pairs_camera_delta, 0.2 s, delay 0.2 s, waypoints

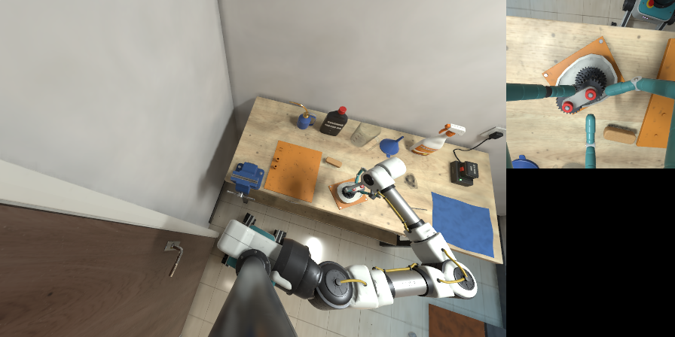R 525 108 1014, 1 36 93, -74 -63 25, 48, tips 0 -31 172, 26 15 172, -26 15 172. Base. Camera 1096, -1 -36 -93

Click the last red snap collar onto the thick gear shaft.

position x=-26 y=-4 z=-87 rotation rx=+0.0 ry=-0.1 rz=+0.0 grip=+21 thumb thumb_x=+0 thumb_y=-10 thumb_z=+25 index index_x=+9 index_y=+5 index_z=+25 middle middle_x=-9 middle_y=+6 middle_z=+25 | base forward=+0 left=+1 turn_left=+0.0
